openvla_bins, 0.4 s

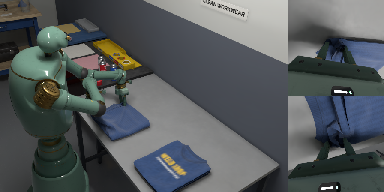R -332 109 1947, 7 90 42, 55 32 -77, 45. L -147 48 2052, 7 90 43, 55 32 -77, 45. Base. Camera 1194, 3 -84 -55

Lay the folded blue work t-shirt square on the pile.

128 132 130 129 128 127 104 128 133 130 128 128 128 103 128 128 128
